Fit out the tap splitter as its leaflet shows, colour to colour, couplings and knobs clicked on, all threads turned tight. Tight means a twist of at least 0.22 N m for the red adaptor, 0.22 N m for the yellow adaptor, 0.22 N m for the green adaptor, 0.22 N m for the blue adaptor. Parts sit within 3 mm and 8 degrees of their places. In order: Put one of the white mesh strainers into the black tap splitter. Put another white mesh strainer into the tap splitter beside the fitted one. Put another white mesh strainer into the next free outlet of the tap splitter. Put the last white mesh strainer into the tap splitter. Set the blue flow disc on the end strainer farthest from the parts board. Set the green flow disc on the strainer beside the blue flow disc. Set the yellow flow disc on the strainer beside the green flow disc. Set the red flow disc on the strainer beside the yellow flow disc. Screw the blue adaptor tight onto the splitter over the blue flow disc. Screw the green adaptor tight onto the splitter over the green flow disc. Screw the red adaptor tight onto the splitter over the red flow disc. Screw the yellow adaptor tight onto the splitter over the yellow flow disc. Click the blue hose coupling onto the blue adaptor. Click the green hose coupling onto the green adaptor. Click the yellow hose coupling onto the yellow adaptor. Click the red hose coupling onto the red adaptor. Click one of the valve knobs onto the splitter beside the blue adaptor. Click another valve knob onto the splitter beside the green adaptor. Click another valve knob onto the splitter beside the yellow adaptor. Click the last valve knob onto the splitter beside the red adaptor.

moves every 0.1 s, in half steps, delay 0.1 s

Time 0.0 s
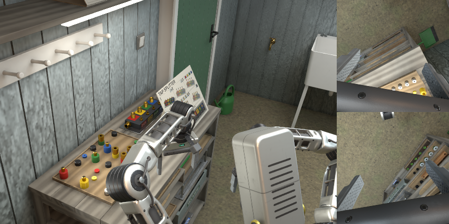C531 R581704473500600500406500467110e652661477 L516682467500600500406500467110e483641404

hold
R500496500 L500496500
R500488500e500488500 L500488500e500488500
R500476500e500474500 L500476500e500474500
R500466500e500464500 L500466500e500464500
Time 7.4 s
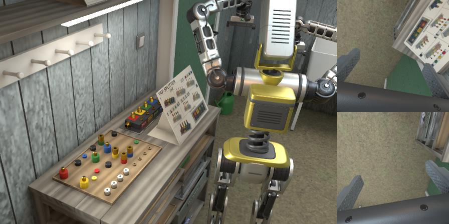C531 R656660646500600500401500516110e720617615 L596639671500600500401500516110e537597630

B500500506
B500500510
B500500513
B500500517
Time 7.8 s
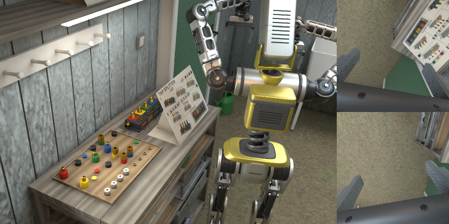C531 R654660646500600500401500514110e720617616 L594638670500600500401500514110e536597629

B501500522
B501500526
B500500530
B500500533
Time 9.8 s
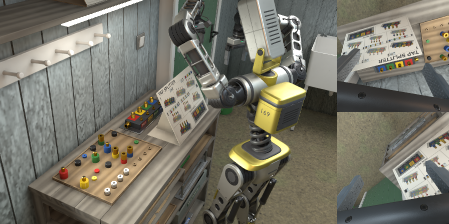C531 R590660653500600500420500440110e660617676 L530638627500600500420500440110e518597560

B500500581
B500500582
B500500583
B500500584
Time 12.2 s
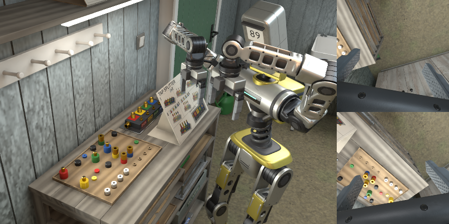C531 R531660553500600500553500415110e512617622 L552639492500600500553500415110e620597473

B500500561
B500500559
L498500501 B500500556
B500500553
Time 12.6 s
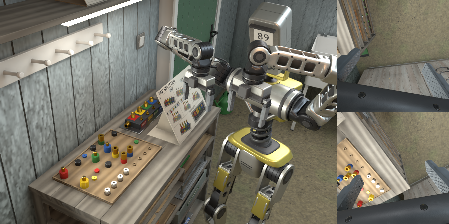C531 R537660536500600500569500428110e504617602 L570638480500600500569500428110e639597476

B500500549
B500500546
B500500542
B500500539
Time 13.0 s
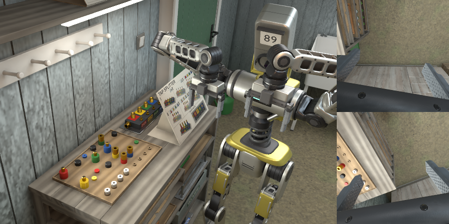C531 R543660525500600500579500439110e501617584 L584638475500600500579500439110e653597481

B500500535
B500500531
B500500527
B500500524
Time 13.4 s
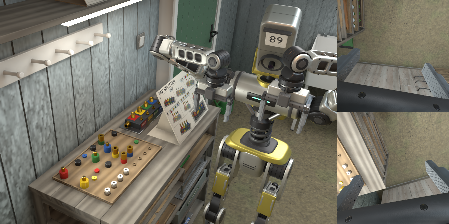C531 R547660518500600500585500447110e500617572 L593639472500600500585500447110e663597486

R498500501 B500500520
B500500515
L497500499 B500500511
B500500507
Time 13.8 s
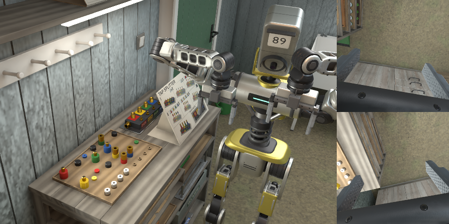C531 R551660514500600500588500453110e500617565 L599638471500600500588500453110e668597489

hold
hold
hold
E495501
E477504
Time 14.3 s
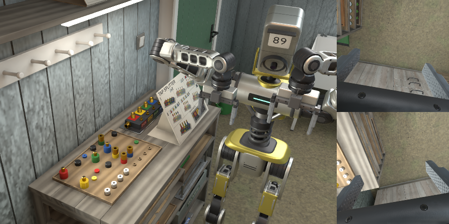C531 R551660514500600500588500453110e500617563 L600638471500600500588500453110e668597490

E447510
E414516
E385522
E365525
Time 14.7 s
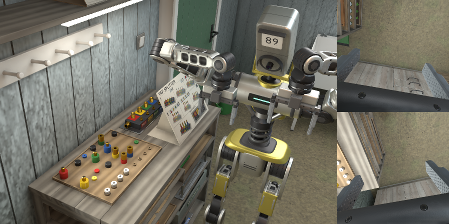C531 R551660514500600500588500453110e500617563 L600639471500600500588500453110e668597490

E357527
E362526
E380523
E408517
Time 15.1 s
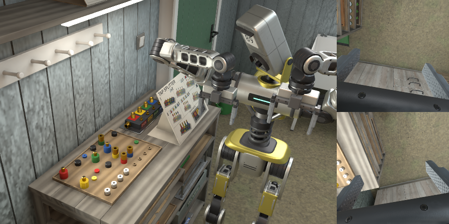C531 R551660514500600500588500453110e500617563 L600639471500600500588500453110e668597490

E444510
hold
hold
hold
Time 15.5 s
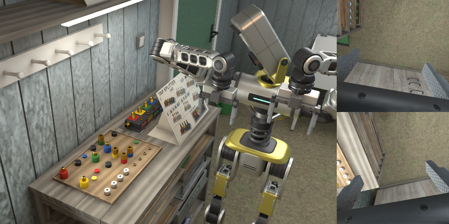C531 R551660514500600500588500453110e500617563 L600639471500600500588500453110e668597490

hold
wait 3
R502502500500502498500
R506504501501504494500
R512506501501510488500
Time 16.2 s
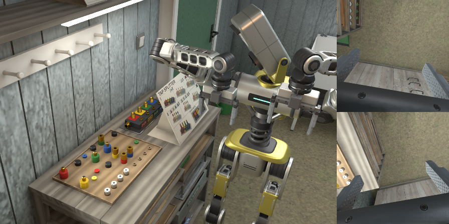C531 R552660514501600500588499452110e500617563 L600639471500600500588500453110e668597490

R518510502502516482500
R524512501505520476500
R530514502506526470500
R536512502509534463500e479536507
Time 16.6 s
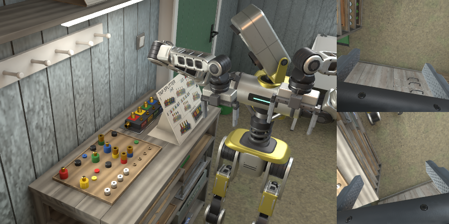C531 R556663514516599502580488441110e498620564 L600638471500600500588500453110e668597490

R540508503513542457500e477542509
R542504499520548454500e476544513
R545498497524552449500e476548517
R545488493531558443500e475550523
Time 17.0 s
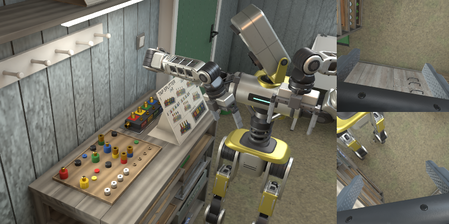C531 R564664514544590502555476420110e493628566 L600639471500600500588500453110e668597490

R540478487538564438500e476554529
R531466478547568433500e480554534
R519452462555572428500e481554536
R501438446562574421500
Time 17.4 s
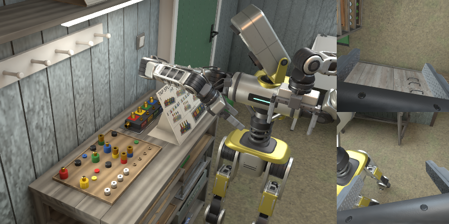C531 R573658510583556492493495400110e488639572 L600639471500600500588500453110e669597490

R474432430567576414500
R444436414570576410500
R413446407572574406500
R381462405575572400500
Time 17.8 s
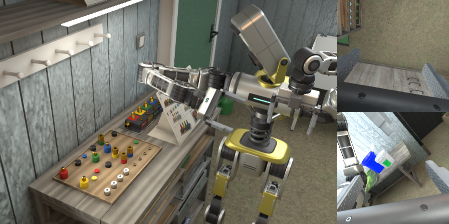C531 R565644494589509456460561431110e485649581 L600638471500600500588500453110e668597490

R352488411575572396500
R330518425574572394500
R314552443572574390500
R306582468568574390500
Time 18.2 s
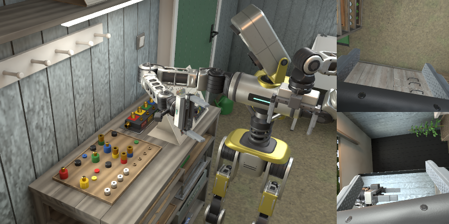C531 R531644476550490414509599493110e485655591 L600638471500600500588500453110e668597490

R309610497562576389500e508520549
R319632528556580392500
R334644558551582397500
R355646583548584405500
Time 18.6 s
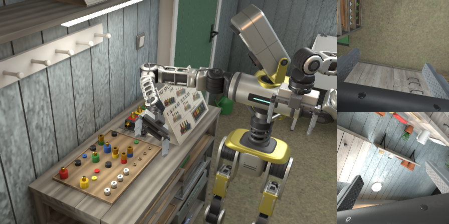C531 R491670477493517402582558504110e487659602 L600639471500600500588500453110e668597490

R377640600543584413500
R400628609540582422500
R424610611537576432500
R446592610536572440500
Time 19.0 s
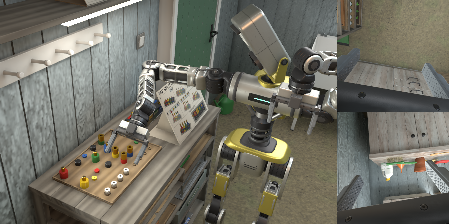C531 R465700499463561430590504456110e489659609 L600638471500600500588500453110e668597490

R467576607535566446500
R484562599532558452500
R499548589530552455500
R510538580527546459500
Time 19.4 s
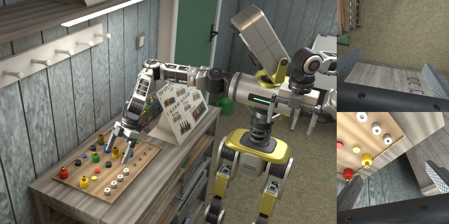C531 R459715522468589466557489419110e490658611 L600639471500600500588500453110e668597490

R517528571525540465500
R521518561522534468500
R522510551520528472500
R521506541517522478500
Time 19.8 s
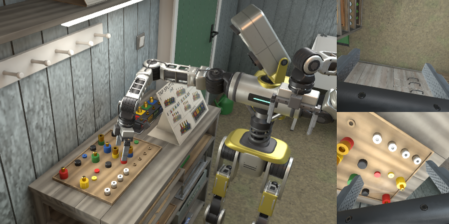C531 R462721536485598488531493405110e490658612 L600639471500600500588500453110e668597490

R518502530512516481500
R513500522508512487500
R508500513505508493500
R503502506504504497500
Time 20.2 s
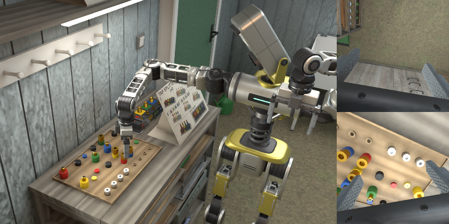C531 R466721544499600499516499401110e490658612 L600639471500600500588500453110e668597490

R500502500502500498500
R500500500
hold
hold
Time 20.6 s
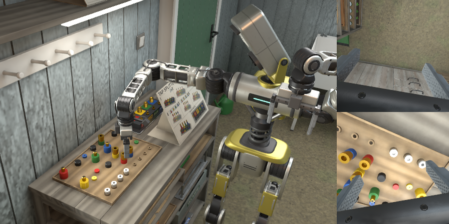C531 R467722544500600500516500401110e490658612 L600639471500600500588500453110e668597490

R500518498500498500460
R500540498500498500460
R500562498500496500460
R500574498500496500468
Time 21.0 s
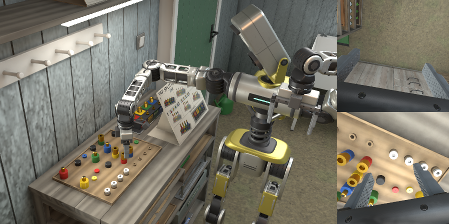C531 R467726544500600500517500401070e489659611 L600639471500600500588500453110e668597490

R500568498500496500500
R500548500498496502500
R502524500
hold
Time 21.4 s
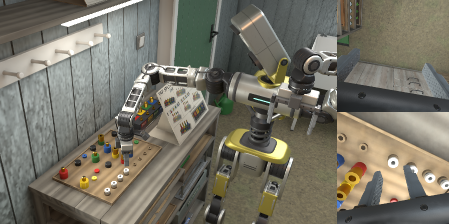C531 R467740544500600500520500402038e489662608 L600639471500600500588500453110e668597490

R500500500
hold
R500504500
R500528500
R500552498
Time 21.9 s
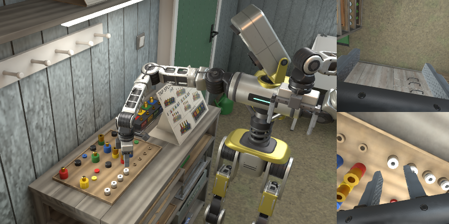C531 R467740543500600499520500402038e489662608 L600639471500600500588500453110e668597490

R498550500502500500500
R500534500
R500520500
R500512500
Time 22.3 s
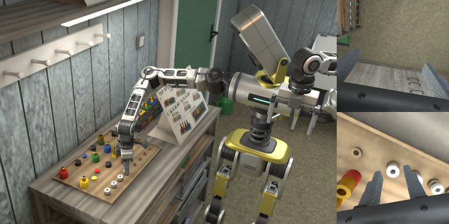C531 R467750543500600500520500402038e488665605 L600639471500600500588500453110e668597490

hold
hold
R500500500500500500480
hold
